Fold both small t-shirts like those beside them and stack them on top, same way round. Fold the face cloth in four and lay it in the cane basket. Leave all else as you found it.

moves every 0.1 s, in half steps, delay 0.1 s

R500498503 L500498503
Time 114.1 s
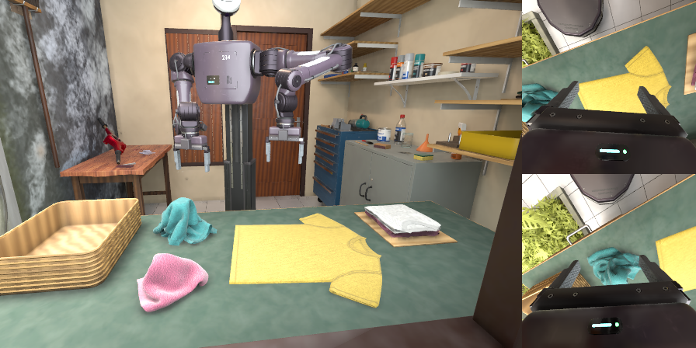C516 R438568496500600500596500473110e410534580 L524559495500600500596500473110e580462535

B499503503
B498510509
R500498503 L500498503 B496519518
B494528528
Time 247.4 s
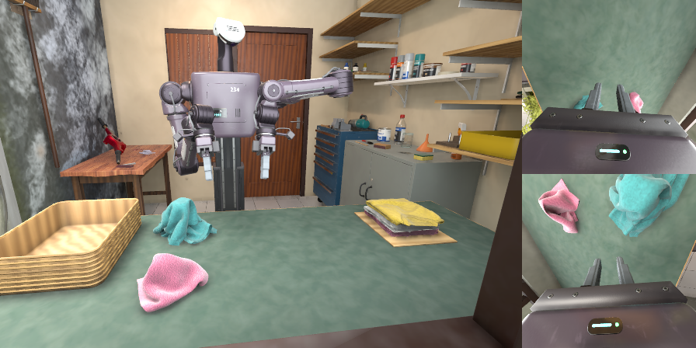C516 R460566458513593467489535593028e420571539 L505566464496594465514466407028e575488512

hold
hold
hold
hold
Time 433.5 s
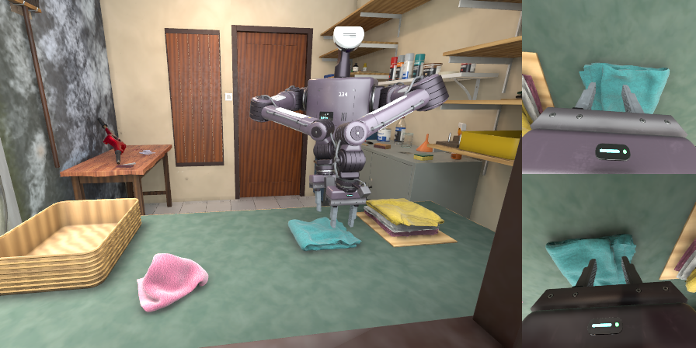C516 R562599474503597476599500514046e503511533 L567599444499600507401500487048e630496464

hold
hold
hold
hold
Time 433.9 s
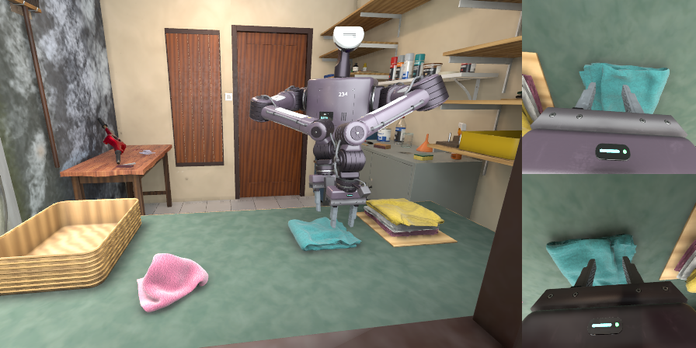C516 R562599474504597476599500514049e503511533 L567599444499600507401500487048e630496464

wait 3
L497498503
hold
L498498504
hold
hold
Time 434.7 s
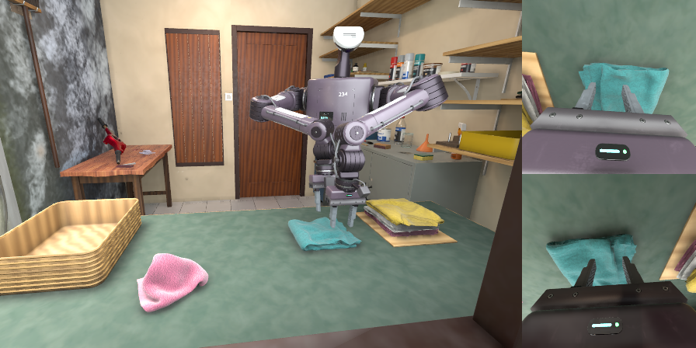C516 R562599474504597476599500514049e503511533 L567599444499600507401500487048e630496464

R500504503 L501502504
R500508503499500501500e503496497 L503508503499500501503
R500514503 L503514503
R499518501500502503503 L503518503500500503504
R497524503500502503500 L503524503
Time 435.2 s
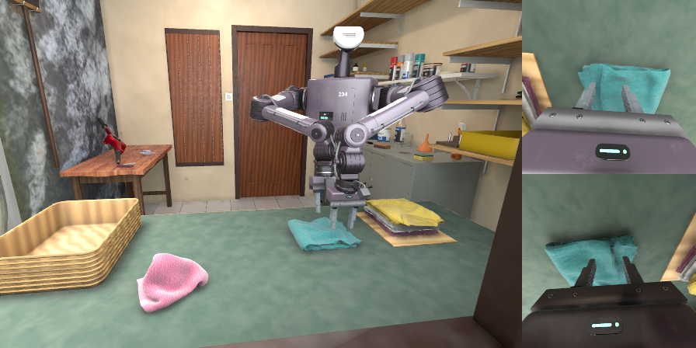C516 R562602474503597476599501514049e504512533 L567602444498600507401499487048e630498464

R498528504500500503500 L503526503500498503500
R497530503499500501500 L501528504
R497528503 L500526503
R497524503 L500526503
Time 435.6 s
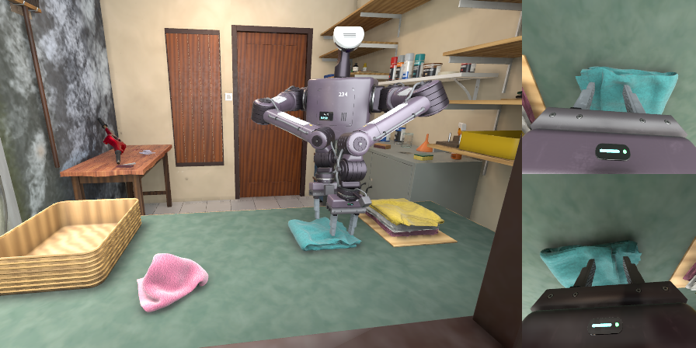C516 R562608474501597476599502513052e506515533 L568608444496600507401497486052e630502464

R499520501 L499522501
R500516503 L498516504
R500512503500500500505 L500510503500500500505
R497504503 L497502503
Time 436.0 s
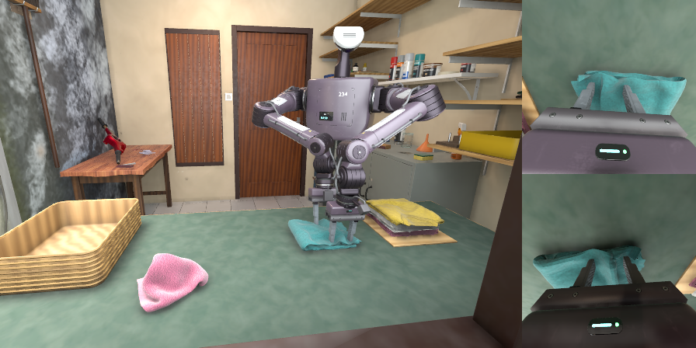C516 R561613474501597476599502513057e506517533 L567613444497600507401498486052e629504464

R494500503500500500505 L494500503500500500510
R493500501 L494500503
R493500501500500500505 L496498501500500500505
R493500501 L496498501
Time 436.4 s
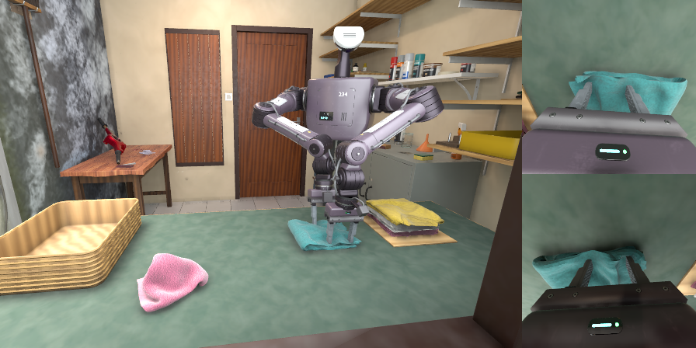C516 R560613474501597476599502513066e506517533 L566613444496600507401497486067e628505464

R494498503499500501505 L494498503499500501505
R493498501 L494498503
R494500503500500500505 L494498503499500499505
R493500501 L493498501
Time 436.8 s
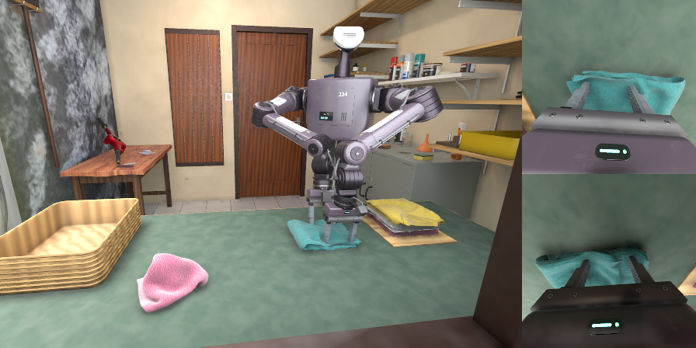C516 R559613473501597475599503513076e505517534 L565613444496600506401497486077e627505464

R493500501500500500505 L494500503500500500504
R493500501 L494500503
R494500503500500500505 L496498501500500500506
R494500503 L494498503
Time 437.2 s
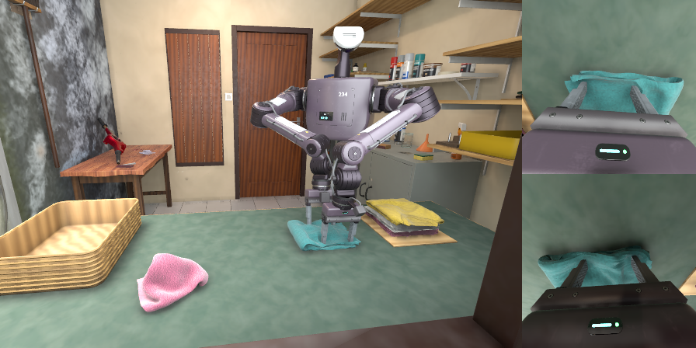C516 R558613473501597476599503513086e504517534 L564613443496600507401497486086e626505465

R496500501500500500505 L493498501500500500505
R493500501 L493498501
R493500501499500501505 L494498503500500500505
R494500503 L494500503
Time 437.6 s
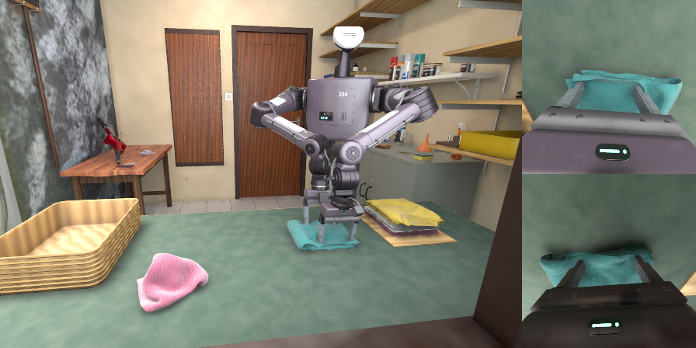C516 R557613473501597476599502513096e504517534 L563613443497600507401498486096e624505465

R494500503 L494500503
R496500501500500500500
hold
hold
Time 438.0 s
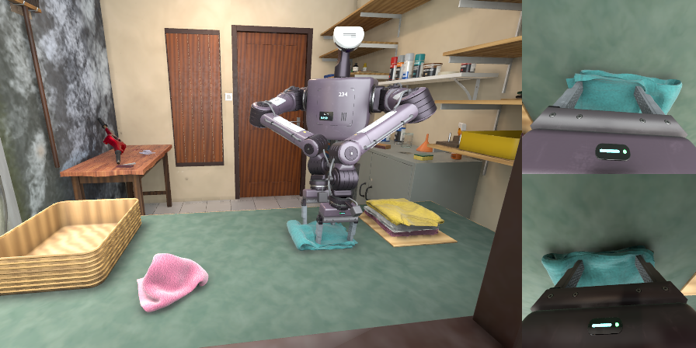C516 R556613473501597475599502513096e503517535 L562613443497600507401498486096e623506465

hold
hold
R499492501500500500500 L500490503
R499484501501500499497 L500482503501500499497
R497472503504500499496e497480497 L497472503
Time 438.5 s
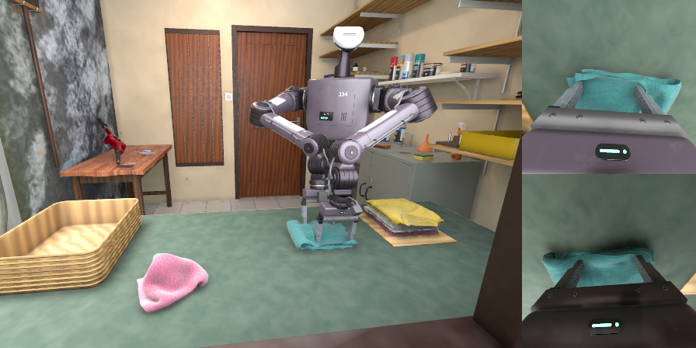C516 R556611473501597477599502513096e503516535 L562611443497600508401498486096e624505465

R497464503506498497500 L496462504500502497495
R496456501 L496454504500502497500
R490452501501500499492 L490452504501500499493e484470504
R480454499501500499500 L479456500501500499500e471476507
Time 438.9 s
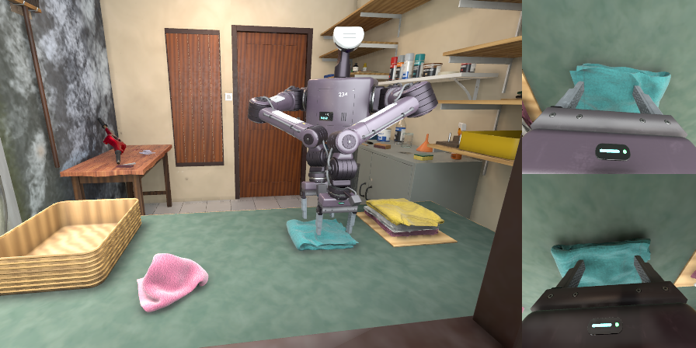C516 R554603473503598479599500514084e501511535 L560603443498600508401499487084e623499465

R470462500501500499490 L469460499501500499490
R463470498 L462468500
R459476497500500500489 L456474497500500500489
R458484495 L453486496
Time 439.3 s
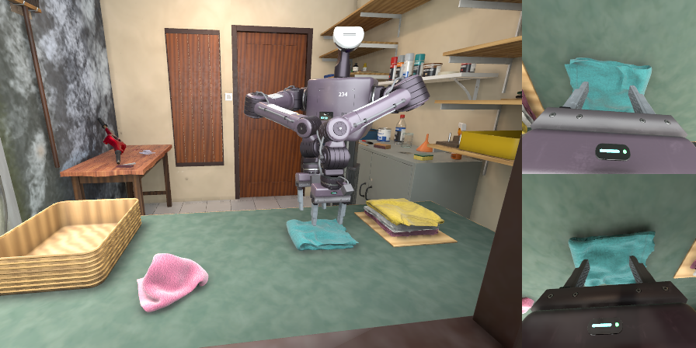C516 R547596472503598479599500514063e497507538 L552596442499600509401500487063e615497468

R456494497500500500490 L453494496499500499490
R453500496 L452500498
R453504496500500500493 L453502496499500501492
R459506497 L458506498
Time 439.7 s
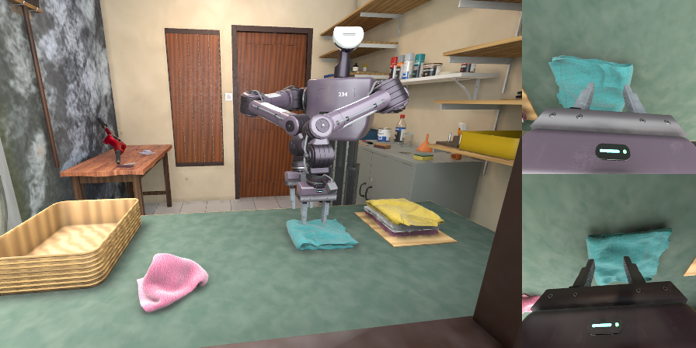C516 R537596470503598479599499514046e492506541 L541595441499600509401500487045e602500474

R468508497499500501496 L466508498500500500497
R477508499e497500503 L476508500
R484506501e500498500 L484504501
L496500504499500501500
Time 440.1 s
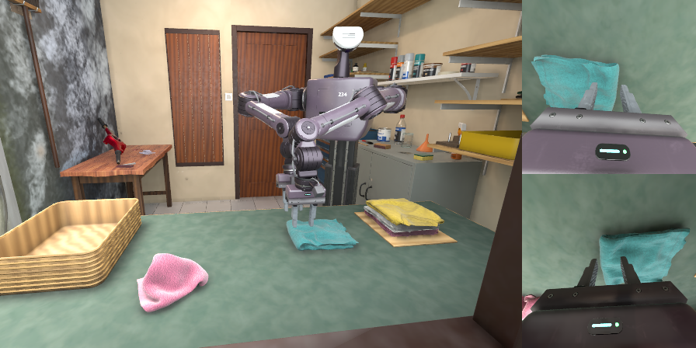C516 R531598469503598479599500514042e491506543 L534597440499600509401500487042e591505482

L503498503
R501500501 L508500503
hold
R501498501
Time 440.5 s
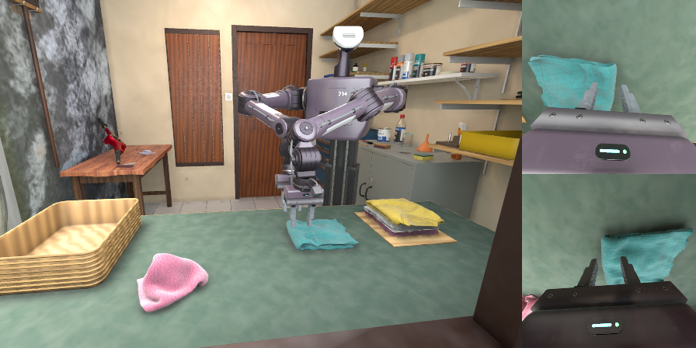C516 R530598469503598479599500514042e491506543 L534598440499600508401500487042e591505482

hold
hold
L508498506
R504498502 L511498506
L511498506
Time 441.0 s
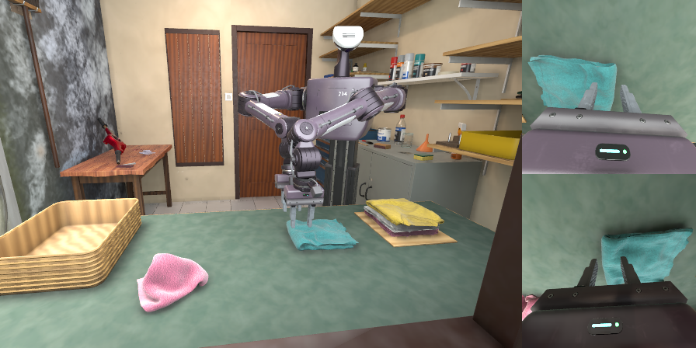C516 R530598469503598479599500514042e491506543 L534598440499600508401500487042e592505481

hold
R501498501
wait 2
R501502501 L505502506
R501510501 L505508506
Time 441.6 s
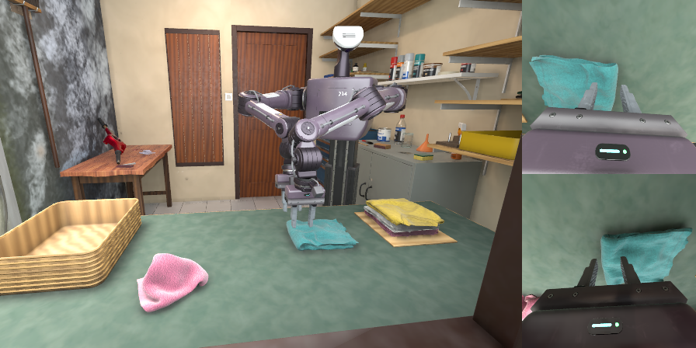C516 R531598469503598479599500514042e491506543 L535598440499600508401500487042e592505481

R501520501 L505518506
R500526503 L504528504
R500532503501500501500 L504534504
R500538503 L503536506
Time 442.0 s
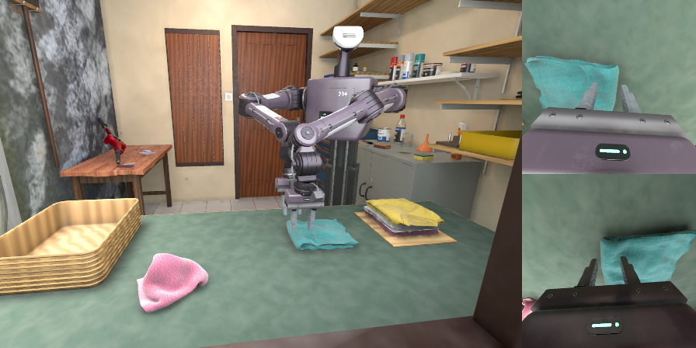C516 R530603469503598479599500514042e492509542 L535603440499600509401500487042e590510483

R500538503 L503534506
R501532501 L503530506500500500500
R501524501 L504524504
R501516501 L505516506
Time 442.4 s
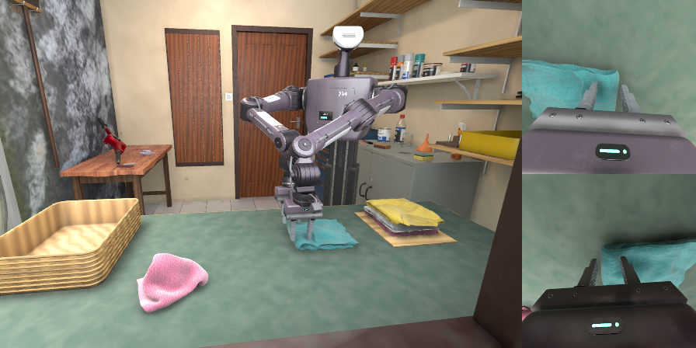C516 R530611469503598480599500514042e493513542 L534611440499600509401500487042e587517488

R500508503 L507506505e500508500
Re503498494 Le503502497
hold
hold
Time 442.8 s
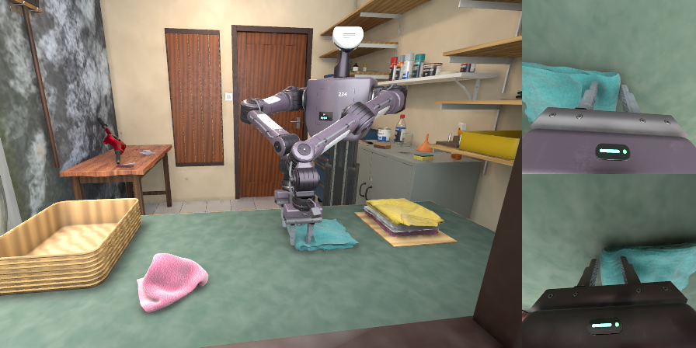C516 R530612469502598480599500514042e493513542 L534612440499600509401500487042e587517487

L505498506
hold
R501500501
hold
R501500501
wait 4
R501502501 L505500506
R500504500 L505504506
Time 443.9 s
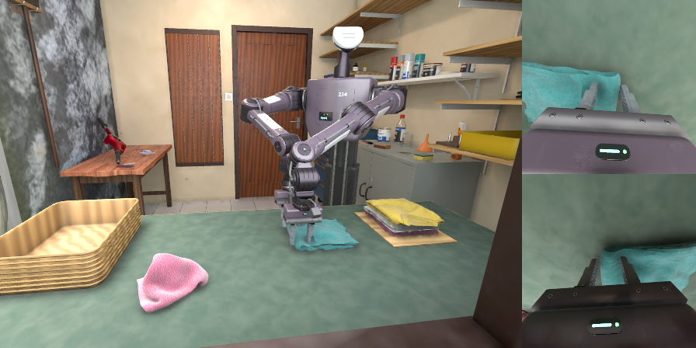C516 R530613469503598480599500514042e494514542 L534613440499600509401500487042e587517488

R500506500 L505506506
R501506501 L505504506
R501504501 L505504506
L507506507
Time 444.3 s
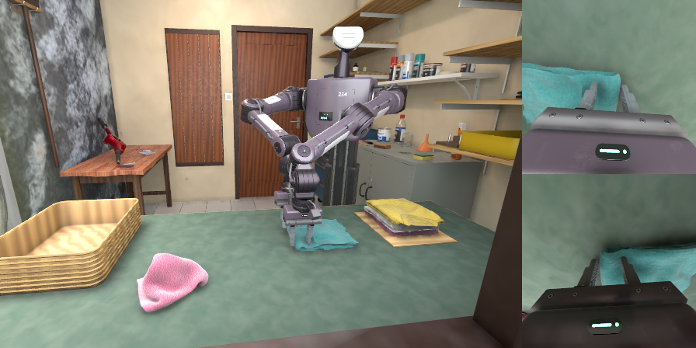C516 R530614469503598480599500514042e494514541 L534614440499600509401500487042e587518488

R501504501
L507504507
hold
hold
R501504501 L507506507
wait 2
